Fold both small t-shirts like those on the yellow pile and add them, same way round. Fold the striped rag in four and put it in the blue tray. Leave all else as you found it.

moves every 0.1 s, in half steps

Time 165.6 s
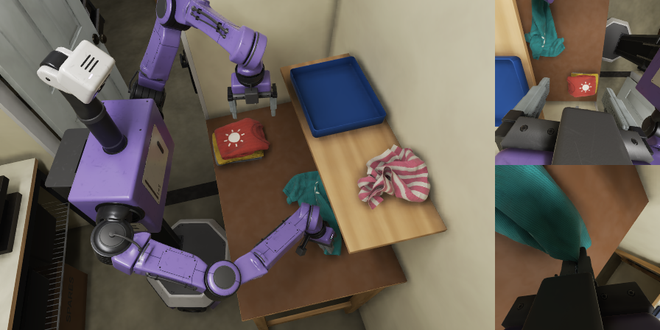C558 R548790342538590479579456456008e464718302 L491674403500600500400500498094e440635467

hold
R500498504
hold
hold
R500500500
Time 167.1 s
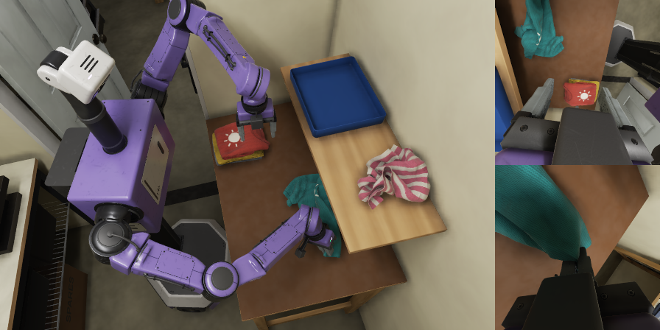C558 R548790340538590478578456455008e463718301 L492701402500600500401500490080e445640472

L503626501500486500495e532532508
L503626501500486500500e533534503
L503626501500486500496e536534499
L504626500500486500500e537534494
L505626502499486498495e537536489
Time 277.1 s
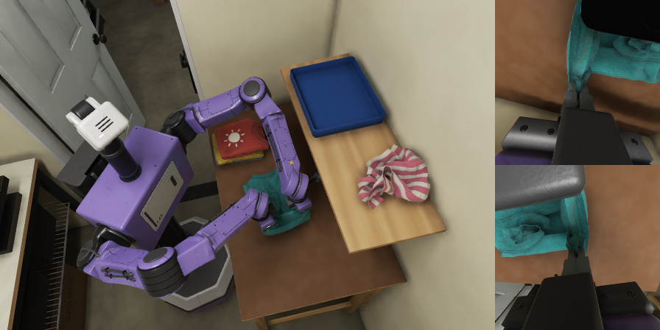C558 R497776362517598509542500409004e436687301 L527774376518598509458499591007e490703449

R497500481499504498500 L498500476499506498500 B500500514
R495500478500506500500 L498500471499506498500 B500500516
R496498475500506500500e491498480 L499500469500506500500 B500500518
R494498472500508500500 L497500465500506500500 B500500519
R493500470500506500500 L495500462500508500500 B500500520
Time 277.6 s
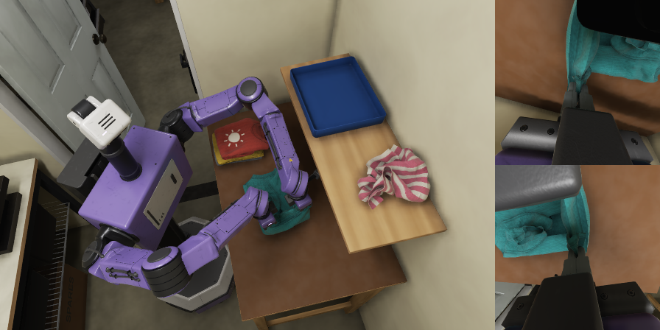C558 R497776364518598509543500410004e439686301 L527774378518598509457499590007e488704450

R492500468500508500500 L495500457500508500500 B500500522
R493500465500508500500 L496498454500510500500 B500500523
R492500464500510500500 L498498454500510500500 B500500524
R492500459498510501500 L499498451499510498500e507508462 B500500524
R491500457498510501500 L497500447499510498500e508510460 B500500525
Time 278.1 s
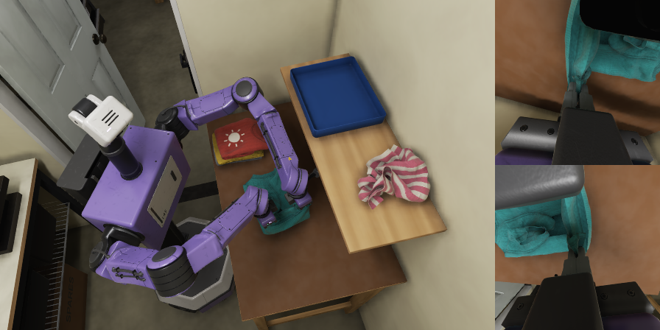C558 R497776365518598509544501410004e442684301 L527774380518598509456499590007e484704450

R493500456500510500500 L496500446500510500500 B500500525
R493500456500510500500e483494468 L497500443500512500500 B500500525
R492500455500512500500e483494468 L497500443500512500500 B500500526
R489500454500512500500 L497500443499512498500 B500500526
R489500454500512500500 L497500443499510498500 B500500526
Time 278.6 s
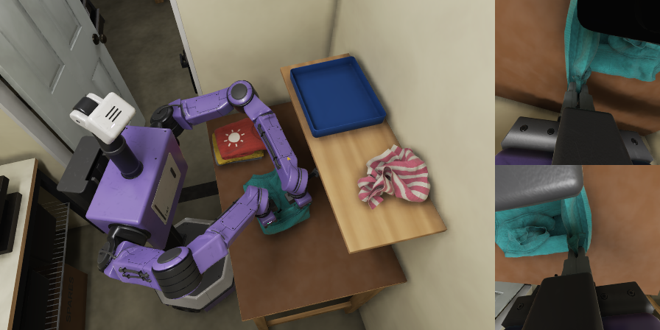C558 R497776366518598509544501410004e446682299 L527774380518598510456499590007e479705449

R492500455498510501500 L497500443500512500500 B500500525
R492498455498512501500 L496500441500512500500 B500500525
R491500453498512501500 L496500441500512500500e503512455 B500500525
R492500455500512500500 L497500443499510498500e504514457 B500500524
R490500456500510500500 L498500445499510498500 B500500523
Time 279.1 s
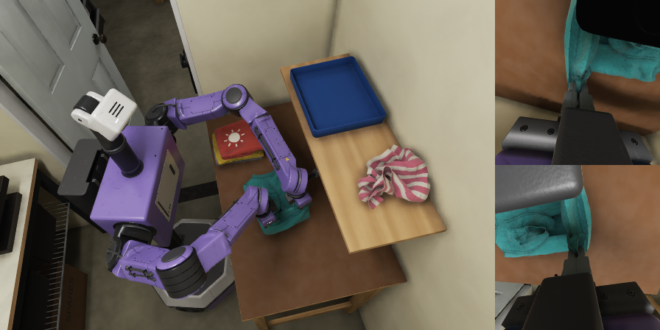C558 R497776365517598509544500410004e449680299 L527774380518598510456499590007e475707446

R491500457500510500500e480496467 L498498445500510500500 B500500522
R491500457500510500500e481498469 L496500446500512500500 B500500521
R492500459498510501500e482498471 L495500448500510500500 B500500520
R493498461498510501500 L497500452499510498500 B500500519
R492500464498510501500 L498498454499508498500 B500500518
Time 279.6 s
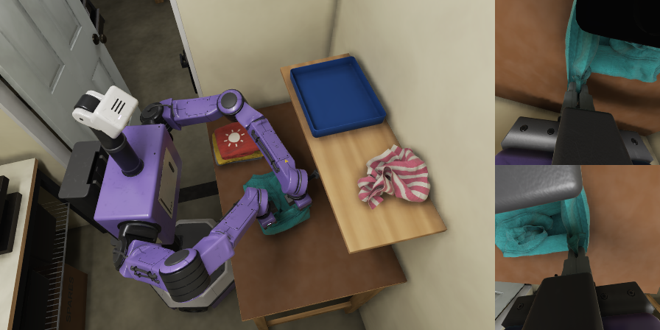C558 R497776364518598509544500410004e451679297 L527774379518598510456499590007e471709443

R494500467500508500500 L498498458498508501500 B500500516
R494500467499508498500 L496500459500508500500 B500500514
R493500470500508500500 L497500461500508500500 B500500512
R494500472500508500500 L496500463500508500500 B500500511
R494500476500506500500 L497500470500506500500 B500500509
